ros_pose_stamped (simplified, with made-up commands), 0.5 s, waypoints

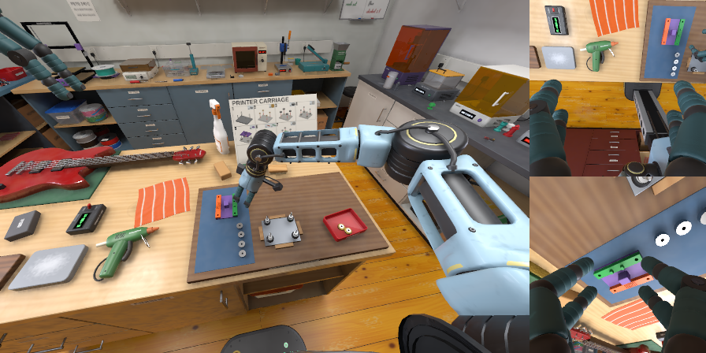R 517 -20 978, 15 23 -96, -85 53 0, 48, tips 18 -32 131, 19 32 131, -19 32 131, -19 -32 131. L 476 304 1351, 0 0 -100, 0 -100 0, 112, tips 19 66 131, 19 -66 131, -19 -66 131, -19 66 131. Base. Head -10 45. Camera 134 -13 1448, 69 -12 -71, -17 -98 0
right_pose: {position: {x: 0.5167, y: -0.0196, z: 0.9783}, orientation: {x: -0.481, y: 0.865, z: 0.067, w: 0.121}}
right_gripper: {position: 0.0480}
right_thumb: {thumb_x: 0.0182, thumb_y: -0.0323, thumb_z: 0.1312}
right_index: {index_x: 0.0186, index_y: 0.0319, index_z: 0.1312}
right_middle: {middle_x: -0.0186, middle_y: 0.0320, middle_z: 0.1312}
right_ring: {ring_x: -0.0186, ring_y: -0.0320, ring_z: 0.1311}
left_pose: {position: {x: 0.4763, y: 0.3040, z: 1.3511}, orientation: {x: 1.000, y: 0.000, z: -0.001, w: 0.000}}
left_gripper: {position: 0.1117}
left_thumb: {thumb_x: 0.0186, thumb_y: 0.0661, thumb_z: 0.1310}
left_index: {index_x: 0.0186, index_y: -0.0661, index_z: 0.1310}
left_middle: {middle_x: -0.0186, middle_y: -0.0661, middle_z: 0.1310}
left_ring: {ring_x: -0.0186, ring_y: 0.0661, ring_z: 0.1310}
base: {forward: 0.0000, left: 0.0000, turn_left: 0.000}
head: {pan: -0.174, tilt: 0.787}

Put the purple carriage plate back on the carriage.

right_pose: {position: {x: 0.5506, y: 0.0770, z: 0.9395}, orientation: {x: -0.675, y: 0.723, z: 0.099, w: 0.106}}
right_gripper: {position: 0.0485}
right_thumb: {thumb_x: 0.0181, thumb_y: -0.0325, thumb_z: 0.1312}
right_index: {index_x: 0.0186, index_y: 0.0323, index_z: 0.1312}
right_middle: {middle_x: -0.0186, middle_y: 0.0320, middle_z: 0.1314}
right_ring: {ring_x: -0.0186, ring_y: -0.0318, ring_z: 0.1311}
left_pose: {position: {x: 0.4761, y: 0.3049, z: 1.3508}, orientation: {x: 1.000, y: 0.000, z: -0.001, w: 0.001}}
base: {forward: -0.0001, left: -0.0001, turn_left: 0.000}
